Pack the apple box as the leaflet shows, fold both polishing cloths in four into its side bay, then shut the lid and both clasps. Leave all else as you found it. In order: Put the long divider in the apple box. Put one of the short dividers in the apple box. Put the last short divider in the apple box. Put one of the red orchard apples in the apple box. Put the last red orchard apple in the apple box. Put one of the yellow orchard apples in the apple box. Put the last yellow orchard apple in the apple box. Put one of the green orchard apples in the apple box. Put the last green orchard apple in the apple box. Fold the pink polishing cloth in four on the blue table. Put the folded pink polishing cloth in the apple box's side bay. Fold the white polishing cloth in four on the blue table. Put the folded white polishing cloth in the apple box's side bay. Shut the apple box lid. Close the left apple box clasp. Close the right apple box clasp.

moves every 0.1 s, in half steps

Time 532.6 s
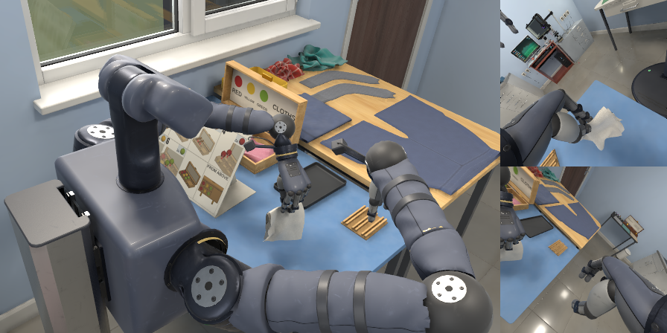C537 R583670452500600500560500580044t515518625i524576625m506576625r490540566l479539560e575623351 L541720505499600500459500591000t513464625i524452625m507449625r490457556l478458551e458670542

hold
hold
hold
hold
L501470499500494500500e494480505
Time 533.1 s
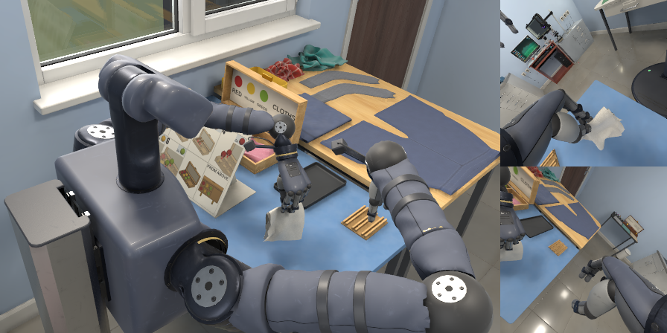C537 R583670452500600500560500580044t515518625i524576625m506576625r490540566l479539560e575623351 L541720505499600500459500591000t513464625i524452625m507449625r490457556l478458551e458670542

L503442500500486500500e494466508
L503430500501484499500e490460509
L501432499500484500500
L503432500500484500500
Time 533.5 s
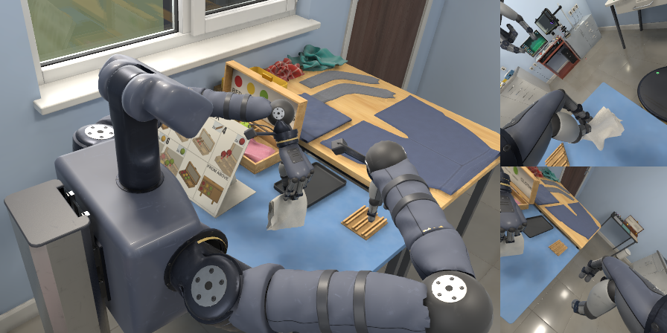C537 R583670452500600500560500580044t515518625i524576625m506576625r490540566l479539560e575623351 L542706505500600500450500586000t513464625i524452625m507449625r490457556l478458551e456662544

L504432502500484500500
L504430499500484500500
L503430497500484500500
L500432497500482500500
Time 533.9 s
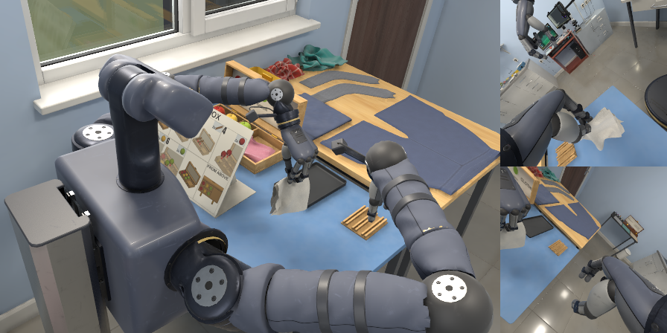C537 R583670452500600500560500580044t515518625i524576625m506576625r490540566l479539560e575623351 L543692505500600500440500580000t513464625i524452625m507449625r490457556l478458551e455656544

L497432497500482500500e491462502
L496432496500482500500e493458501
L496432496500480500500e490462501
L495434494500480500500e493460498
